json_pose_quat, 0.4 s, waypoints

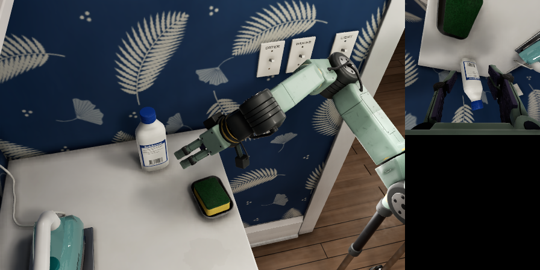R 728 -214 168, 48 -38 -79, 79 57 20, 65. Camera 835 350 848, -15 -66 -73, -98 22 0
{"arm": {"position": [0.728, -0.214, 0.168], "rotation": [0.318, 0.458, 0.828, -0.053], "gripper": 0.065}}

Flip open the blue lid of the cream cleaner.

{"arm": {"position": [0.773, -0.284, 0.229], "rotation": [0.308, 0.263, 0.913, 0.041]}}
